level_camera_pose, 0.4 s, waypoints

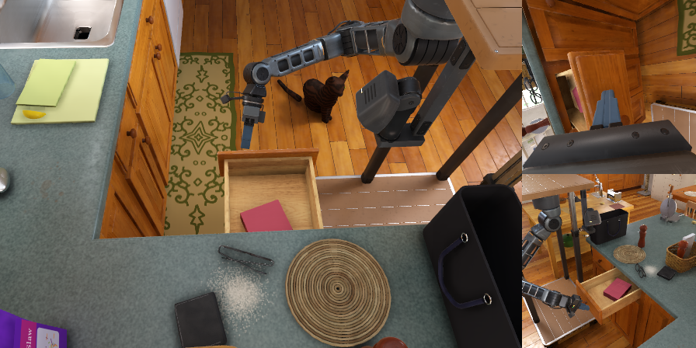R -21 937 683, -15 65 -74, -4 75 67, 0. Camera 1765, 3 85 52, 100 -3 0
R495734421485565426496575567000

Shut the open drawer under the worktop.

R495734419
